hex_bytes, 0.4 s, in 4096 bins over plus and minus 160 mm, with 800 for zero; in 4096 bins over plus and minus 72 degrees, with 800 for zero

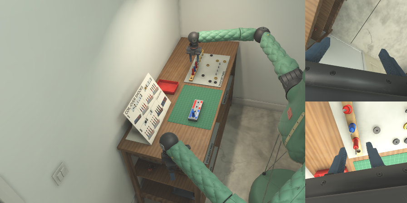R 181 1252 1806, 0 100 -1, 93 0 -36, 44. L -46 1165 763, 0 100 0, -3 0 -100, 110. Base. Camera 1395, -8 67 73, 99 12 0

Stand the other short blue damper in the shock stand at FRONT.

9257BF8F880080080098C800800800800800800000800800800
